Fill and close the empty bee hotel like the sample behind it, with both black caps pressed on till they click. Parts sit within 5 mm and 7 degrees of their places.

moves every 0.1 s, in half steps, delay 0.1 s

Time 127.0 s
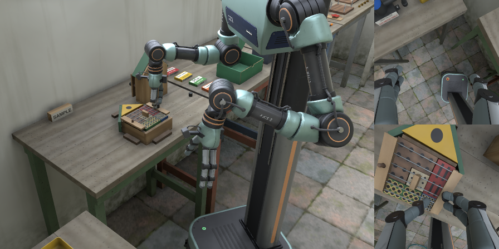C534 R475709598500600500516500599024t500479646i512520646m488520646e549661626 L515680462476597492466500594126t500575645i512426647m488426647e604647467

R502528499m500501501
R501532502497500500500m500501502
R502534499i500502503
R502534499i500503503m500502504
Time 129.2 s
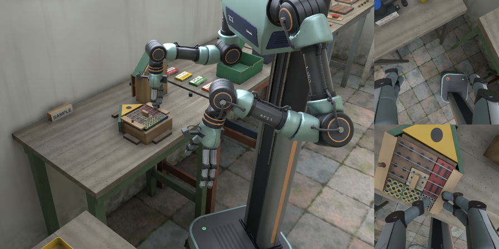C534 R476709598499600500516500599024t500479646i512520646m488520646e549661626 L515680462476597492466500594126t500575645i512426647m488426647e604647467

R501530502
R500532500m500503502
R502534499497500497500i500504503m500505503
R500534497i500505504m500506504
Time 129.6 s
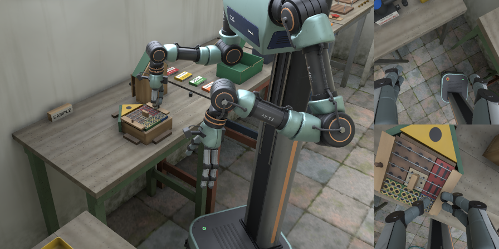C534 R476710599498600501516499599022t500479646i512518644m488517644e549661626 L515680462476597492466500594126t500575645i512426647m488426647e604647467

Ri500506505m500506505
Rm500507505
Ri500506506m500508506
R500532500i500506506
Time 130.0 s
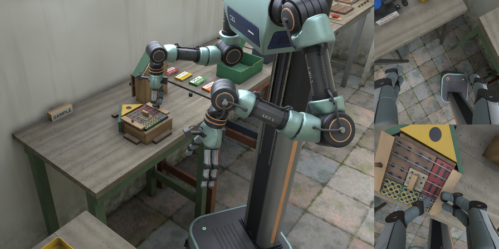C534 R476710598499600502516498599022t500479646i512519644m488518645e549661625 L516680462476597492466500594126t500575645i512426647m488426647e604647467

Ri500507507
hold
Ri500508507m500507502
Rm500508502
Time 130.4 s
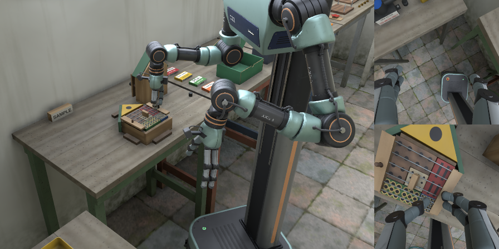C534 R476710598498600502516498599023t500479646i512519645m488519648e550661625 L516680462476597492466500594126t500575645i512426647m488426647e604648467

Ri500509507m500508501
R498528501
R500500503i500510507
R497474503t500499500i500511507m500508501
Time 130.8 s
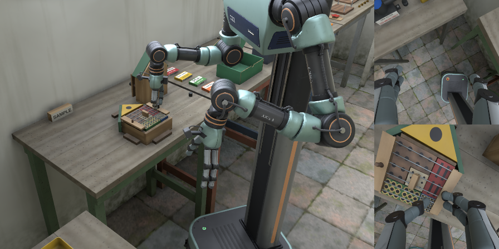C534 R476709598498600502516499599024t500479646i512519646m488522648e550661625 L516680462476597492466500594126t500575645i512426647m488426647e604648467

R485464510i500511504m500501499
R475462514i500500499m500496499
R473474515i500494496m500495499
R478486514500502500500i500493495m500496499
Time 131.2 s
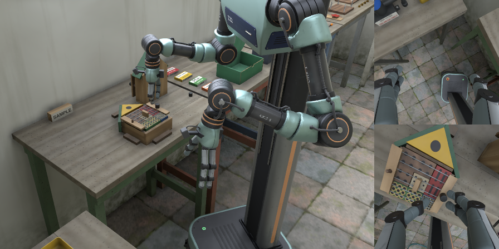C534 R472703600500600500516500599031t500478646i512527651m488524648e545661629 L514680462476597492466500594126t500575645i512426647m488426647e604647466

R487496509
hold
hold
hold
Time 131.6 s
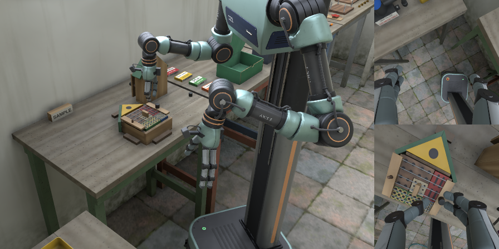C534 R469702601500600500517500599026t500478646i512521647m488521647e541661631 L514680462476597492466500594126t500575645i512426647m488426647e604647466

hold
hold
R503500500
hold
hold
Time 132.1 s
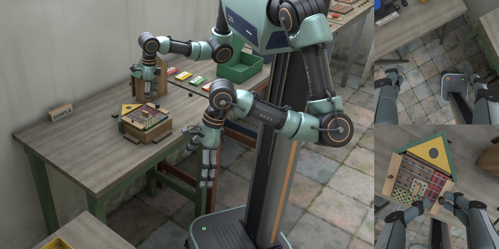C534 R469702601500600500517500599026t500478646i512521647m488521647e541661631 L515680462476597492466500594126t500575645i512426647m488426647e604647466

hold
B499504496
B498514486
B497528471
B496542457
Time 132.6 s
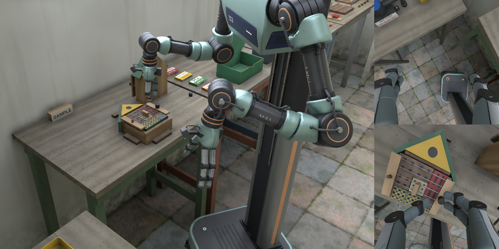C534 R470702602500600500518500598026t500478646i512521647m488521647e543661630 L514680463476597492468500595126t500575645i512426647m488426647e604647464

B495552447
B494560440
B494562437
B494562436
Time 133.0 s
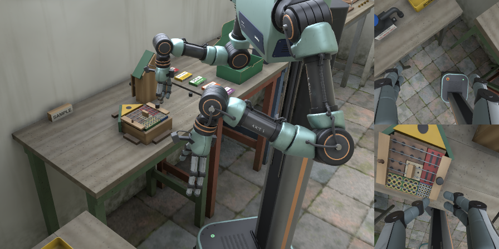C534 R485702597500600500532500595026t500478646i512521647m488521647e561661615 L508680453475597495482500598126t500575645i512426647m488426647e597647442

B495558440
B496552446
R500502506 B496542456
B497530468
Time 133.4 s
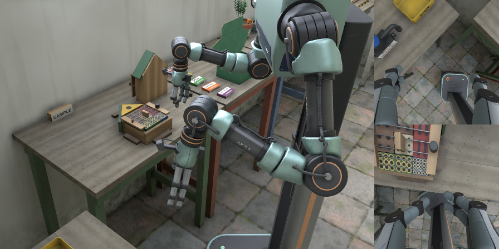C534 R501702590500600500548500587026t500478646i512521647m488521647e579661595 L498680444475597500499500600126t500575645i512426647m488426647e584647419

B498515484
hold
hold
hold
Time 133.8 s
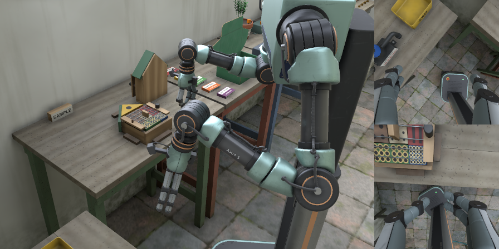C534 R507702587500600501554500584026t500478646i512521647m488521647e584660588 L494680442475597502506499600126t500575645i512426647m488426647e578648412

hold
hold
hold
hold
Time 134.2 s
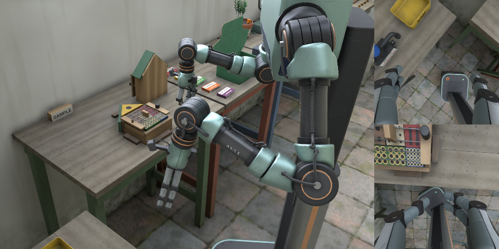C534 R506702589500600500554500584026t500478646i512521647m488521647e584661588 L494680443475597501506500600126t500575645i512426647m488426647e579647412

hold
hold
R504502523500502500500
R507504544500504500500
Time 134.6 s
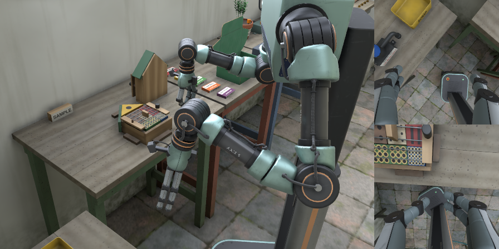C534 R507702588500600500554500584026t500478646i512521647m488521647e584661588 L494680443475597501506500600126t500575645i512426647m488426647e579647412

R511508573500510500500
R512512596500518500500
R512514611500526500500
R512516617498532501500
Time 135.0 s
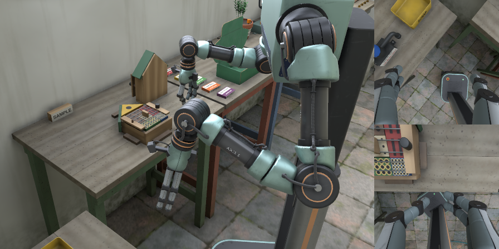C534 R508704601500600501560499580026t500478646i512521647m488521647e587655606 L494680442475597502506500600126t500575645i512426647m488426647e579647412

R512514617498534501500
R512514617501534502500
R511514616501534502500
R512514611500532500500
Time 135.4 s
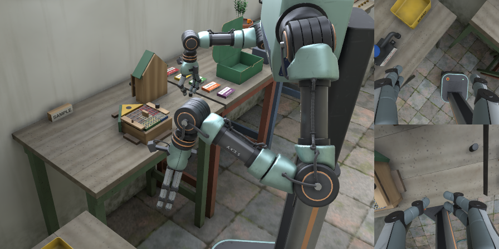C534 R510708626500600500577500564026t500478646i512521647m488521647e589640629 L494680443475597501506500600126t500575645i512426647m488426647e579647412

R512518614500532500500
R512522614501532502500
R510532603501526502500
R511542589503518500500
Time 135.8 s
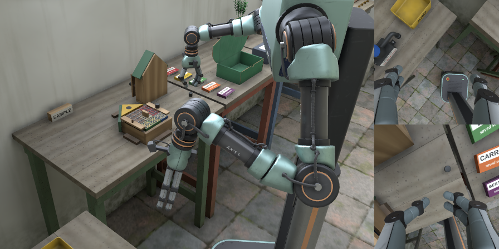C534 R512712650500600500590500544026t500478646i512521647m488521647e588631639 L494680443475597501506500600126t500575645i512426647m488426647e579647412

R508544554
R504538523
R503522503
R503508497500500500500
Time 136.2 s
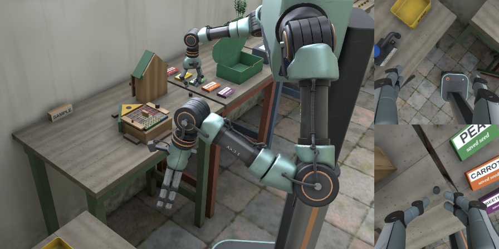C534 R513721664500600500593500537026t500478646i512521647m488521647e583634636 L494680443475597501506500600126t500575645i512426647m488426647e579647412

hold
hold
hold
hold
hold
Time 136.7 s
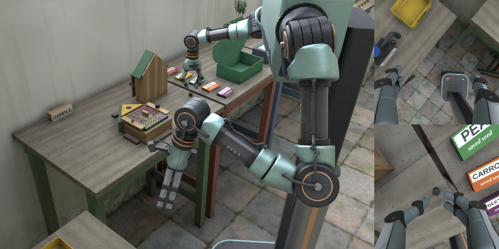C534 R513722663500600500593500537026t500478646i512521647m488521647e582635636 L494680443475597501506500600126t500575645i512426647m488426647e579647412

R500496497
hold
hold
hold
R497510500
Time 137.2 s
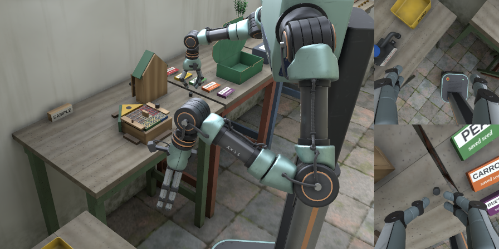C534 R513722663500600500593500537026t500478646i512521647m488521647e582635636 L494680443475597501506500600126t500575645i512426647m488426647e579647412

R493524501
R494534500
R497534500
R502530499
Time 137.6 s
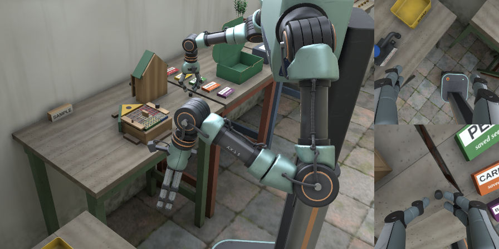C534 R512727663500600500593500537026t500478646i512521647m488521647e579638633 L494680443475597501506500600126t500575645i512426647m488426647e579647412

R503524500t500505500i500496500m500495500
R503514500i500495500m500494500
R502506499t500505500i500495500
Rt500505500i500495500m500494500
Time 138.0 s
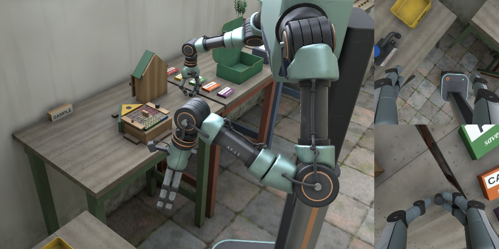C534 R512732664500600500593500536019t500482646i512518647m488517647e576640630 L494680443475597501506500600126t500575645i512426647m488426647e579647412

Rt500505500i500495500m500495500
R503498500t500502500i500498500m500498500
Rt500507497i500494498m500494498
Rt500515493i500488495m500488495
